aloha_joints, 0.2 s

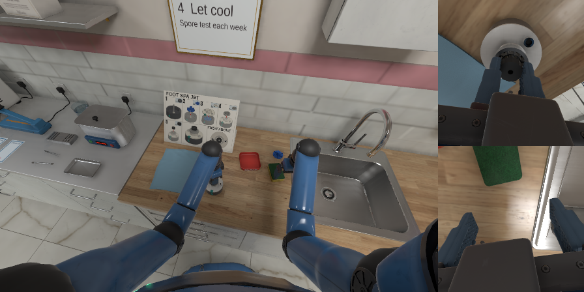R joints 16 12 102 2 -110 -16, 499 -331 114, 8 1 -100, 0 -100 -1, 94. L joints -26 20 86 0 -106 -44, 507 8 88, 1 0 -100, -94 -34 -1, 27. Torso joints 830. Base. Camera 104 -3 840, 62 -2 -78, -4 -100 0
[-0.453, 0.350, 1.509, -0.001, -1.853, -0.767, 0.29, 0.286, 0.214, 1.786, 0.036, -1.921, -0.272, 1.00, 0.830, 0.000, 0.000, 0.000]

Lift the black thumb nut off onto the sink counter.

[-0.452, 0.352, 1.491, 0.002, -1.845, -0.296, 0.00, 0.285, 0.217, 1.782, 0.036, -1.922, -0.272, 1.00, 0.830, 0.000, 0.000, 0.000]
